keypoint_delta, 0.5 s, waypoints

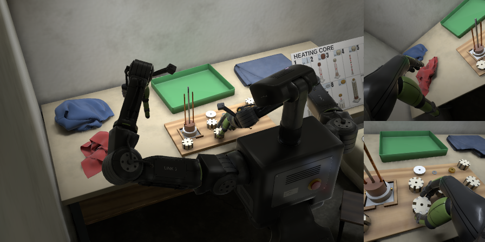R 111 1132 1373, -49 86 9, 19 0 98, 38, tips 15 20 124, 24 73 125, 6 73 125, -10 40 63, -21 39 57. L -171 853 1185, 0 100 0, 37 0 -93, 96, tips 15 12 123, 21 -106 124, 4 -106 125, -13 -107 122, -28 -104 102. Base. Camera 1180, -3 62 79, 100 4 0

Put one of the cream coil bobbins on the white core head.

R488403515506501500490501471t503534489i498481495m499482494r500501495l500501496 L500500500500500500500500500 B500500500
